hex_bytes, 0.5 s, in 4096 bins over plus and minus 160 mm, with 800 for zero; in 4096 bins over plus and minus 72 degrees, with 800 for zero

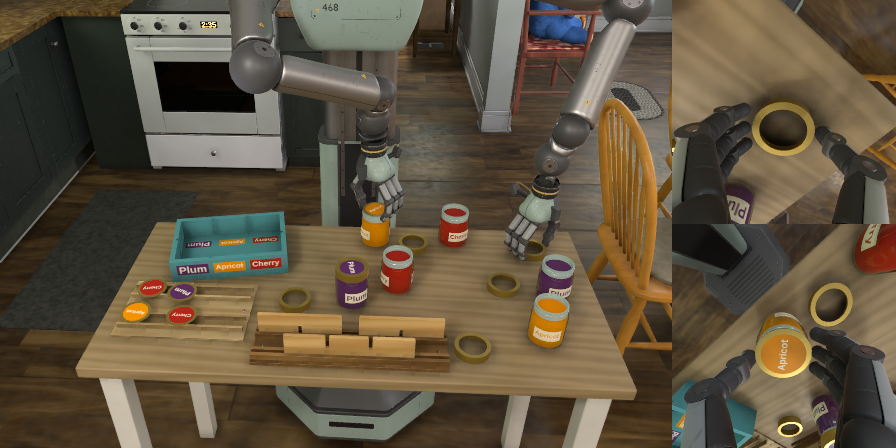R 86 801 1291, 5 100 -3, 78 -6 -63, 62, tips 0 -41 145, 23 37 147, 0 39 147, -23 37 147. L 463 881 1234, -4 100 -1, 89 4 46, 74, tips 0 46 145, 23 -45 146, 0 -47 147, -23 -45 146. Base. Camera 1703, -1 55 84, 100 2 0

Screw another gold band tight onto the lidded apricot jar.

8007FF8058008008007858007D67FF8008118008008318008008178007FE8047E780080080096C80070F7D08008857F58008697F580087D7F5800800800
